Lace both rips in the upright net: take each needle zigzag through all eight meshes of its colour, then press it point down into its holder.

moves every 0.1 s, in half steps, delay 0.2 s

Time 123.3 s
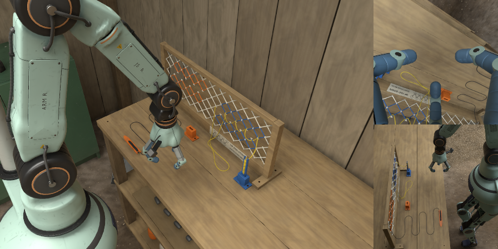C542 R479692416500600500441500581060t500462640i533519640m467519639e434559390

R501500503 B501534500
B501535500
B501536500
B501537500
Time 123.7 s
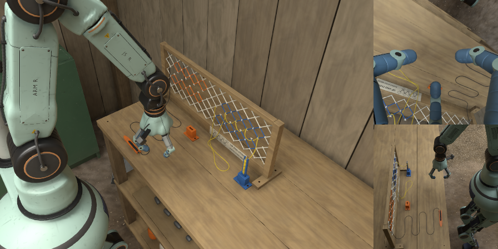C542 R471692428500600500441500581060t500462640i533519640m467519639e426559401

B501537500
B500536500
B500534500
B501533500
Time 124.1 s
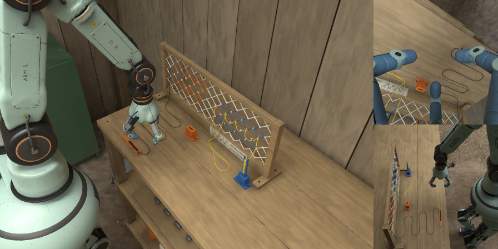C542 R462692442500600500441500581060t500462640i533519640m467519639e417559414

B501531500
B501527500
B500523500
B500520500
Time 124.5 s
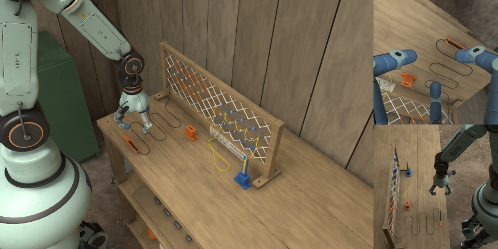C542 R453692453500600500441501581060t500462640i533519640m467519639e408559426

B500516500
B501512500
B501508500
hold
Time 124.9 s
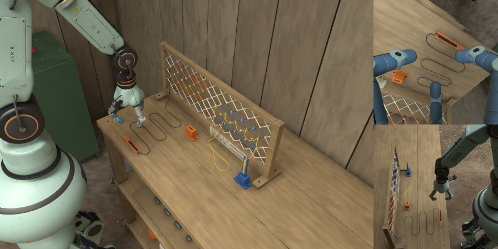C542 R448692460500600500441501581060t500462640i533519640m467519639e403559434

hold
hold
R501544498t500506496i490494493m510494493
R501590498t500511493
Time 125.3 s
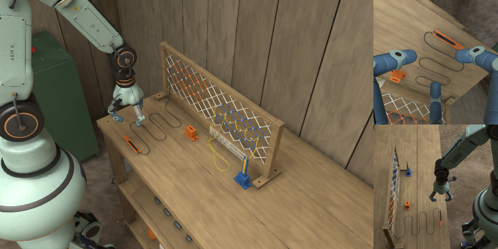C542 R448692461500600500441500581060t500462640i533519640m467519639e402559435

R504606498498502499500
R505600496t500503500i502501501m499501501
R501590496t500503497i494496495m507497495
R499580497t500501499i499499499m501500500
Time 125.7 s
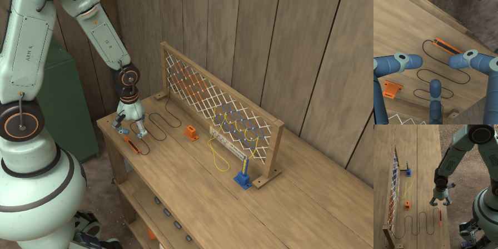C542 R449710460500600499441501581039t500472633i524514633m476513633e416566443

R500560500t500499500i491495495m508495496
R500538500t500501500i501501501m499501501
R500518500
Rt500502499
